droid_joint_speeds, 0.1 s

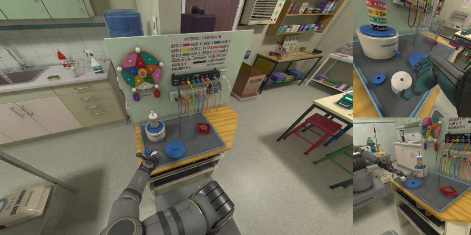R joints -102 66 -59 128 23 12 121, 419 142 57, 49 19 -85, 36 -93 0, 48, tips 13 -2 104, 13 81 105, 6 36 63. Torso joints 570. Base. Head -18 44. Camera 17 134 766, 68 -22 -69, -31 -95 0

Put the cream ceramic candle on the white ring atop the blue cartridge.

[0.19, 0.18, 0.13, -0.22, 0.05, -0.03, 0.02, 0.43, -0.001, 0.031, 0.000, 0.000, -0.015, -0.001, 0.000, 0.000, 0.000, 0.000, 0.000, 0.000, 0.00, 0.00, 0.00]
